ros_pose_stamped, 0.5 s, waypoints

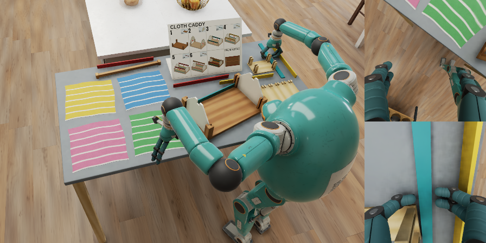R 556 -499 862, 1 0 -100, -38 -92 0, 34, tips 0 -26 129, 12 25 131, -12 26 130. L 261 497 1076, 2 2 -100, 19 -98 -2, 126, tips 0 75 145, 12 -74 147, -12 -74 147. Base. Camera -293 929 2090, 48 -42 -77, -62 -79 5
right_pose: {position: {x: 0.5564, y: -0.4994, z: 0.8617}, orientation: {x: 0.981, y: -0.195, z: 0.004, w: 0.000}}
right_gripper: {position: 0.0339}
right_thumb: {thumb_x: 0.0000, thumb_y: -0.0259, thumb_z: 0.1293}
right_index: {index_x: 0.0115, index_y: 0.0248, index_z: 0.1309}
right_middle: {middle_x: -0.0115, middle_y: 0.0255, middle_z: 0.1303}
left_pose: {position: {x: 0.2606, y: 0.4971, z: 1.0760}, orientation: {x: -0.996, y: -0.094, z: -0.010, w: 0.011}}
left_gripper: {position: 0.1261}
left_thumb: {thumb_x: 0.0000, thumb_y: 0.0752, thumb_z: 0.1452}
left_index: {index_x: 0.0115, index_y: -0.0741, index_z: 0.1465}
left_middle: {middle_x: -0.0115, middle_y: -0.0741, middle_z: 0.1465}
base: {forward: 0.0000, left: 0.0000, turn_left: 0.000}

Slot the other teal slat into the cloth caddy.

right_pose: {position: {x: 0.5565, y: -0.4994, z: 0.8585}, orientation: {x: 0.981, y: -0.195, z: 0.004, w: 0.000}}
right_gripper: {position: 0.0345}
right_thumb: {thumb_x: 0.0000, thumb_y: -0.0256, thumb_z: 0.1294}
right_index: {index_x: 0.0115, index_y: 0.0256, index_z: 0.1306}
right_middle: {middle_x: -0.0115, middle_y: 0.0254, middle_z: 0.1303}
left_pose: {position: {x: 0.2605, y: 0.4970, z: 1.0761}, orientation: {x: -0.996, y: -0.094, z: -0.010, w: 0.011}}
left_thumb: {thumb_x: 0.0000, thumb_y: 0.0755, thumb_z: 0.1451}
base: {forward: 0.0000, left: 0.0002, turn_left: 0.000}
